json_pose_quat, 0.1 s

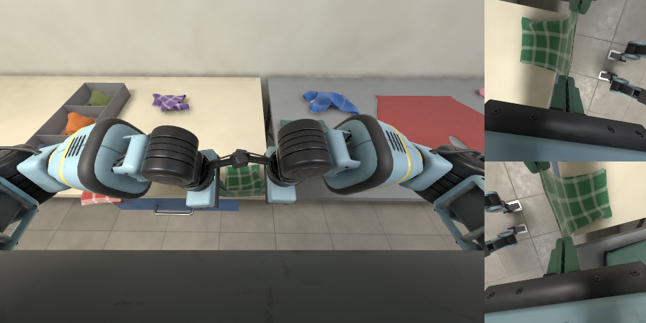R 374 -60 947, 21 14 -97, 98 0 21, 2. L 367 52 948, 22 -24 -95, -97 -1 -22, 2. Base. Head 0 54. Camera 164 0 1351, 59 0 -81, 0 -100 0
{"right": {"position": [0.374, -0.060, 0.947], "rotation": [0.024, 0.697, 0.706, 0.124], "gripper": 0.002}, "left": {"position": [0.367, 0.052, 0.948], "rotation": [0.007, 0.691, -0.703, 0.166], "gripper": 0.002}, "base": [0.000, 0.000, 0.000], "head": [0.001, 0.940]}

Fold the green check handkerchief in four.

{"right": {"position": [0.373, -0.060, 0.952], "rotation": [0.009, 0.699, 0.707, 0.108], "gripper": 0.000}, "left": {"position": [0.366, 0.052, 0.953], "rotation": [0.022, 0.694, -0.703, 0.150], "gripper": 0.000}}
